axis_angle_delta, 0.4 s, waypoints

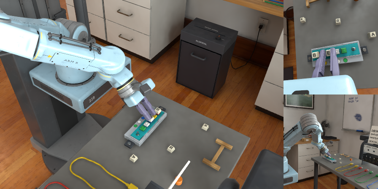R 486 -100 870, 71 1 -71, 0 -100 -1, 13. Camera 819 -597 1529, -42 59 -69, 81 58 0

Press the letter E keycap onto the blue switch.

position: 0.0 -0.1 0.2; rotation: 0.17 -0.99 0.02 0.1; gripper: 2.8
